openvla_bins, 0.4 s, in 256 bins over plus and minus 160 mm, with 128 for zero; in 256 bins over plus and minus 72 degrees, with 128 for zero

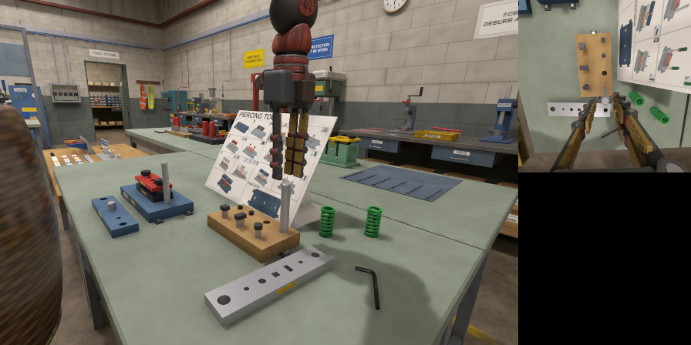R 54 -10 520, -2 96 27, 75 -16 64, 34. Base. Camera 1178, 2 -96 -26

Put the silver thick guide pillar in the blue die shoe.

127 146 134 128 128 128 66 128 128 128
